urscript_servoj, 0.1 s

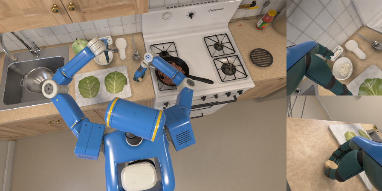R joints 52 39 -44 84 98 -87 -72, 532 -86 920, 0 0 -100, -45 89 0, 21, tips 16 29 124, 21 65 125, 4 66 125. L joints 84 52 -48 101 66 -97 60, 603 104 1204, 0 0 -100, -100 0 0, 96, tips 15 12 123, 21 -106 124, 4 -106 125. Torso joints 629. Base. Camera -37 -38 2054, 35 -4 -93, -15 -99 -1
servoj([0.9064, 0.6893, -0.7738, 1.4653, 1.7163, -1.5166, -1.2616]) # right
rq_move(198) # right
set_thumb([0.016, 0.029, 0.124]) # right
set_index([0.021, 0.065, 0.125]) # right
set_middle([0.004, 0.066, 0.125]) # right
servoj([1.4710, 0.9163, -0.8304, 1.7686, 1.1576, -1.6946, 1.0477]) # left
rq_move(0) # left
set_thumb([0.015, 0.012, 0.123]) # left
set_index([0.021, -0.106, 0.124]) # left
set_middle([0.004, -0.106, 0.125]) # left
set_torso([0.629])
set_base([0.000, 0.000, 0.0000])

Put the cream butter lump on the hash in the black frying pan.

servoj([0.9145, 0.6960, -0.7659, 1.4762, 1.7244, -1.5266, -1.2484]) # right
rq_move(238) # right
set_thumb([0.016, 0.032, 0.123]) # right
set_index([0.021, 0.063, 0.125]) # right
set_middle([0.004, 0.065, 0.125]) # right
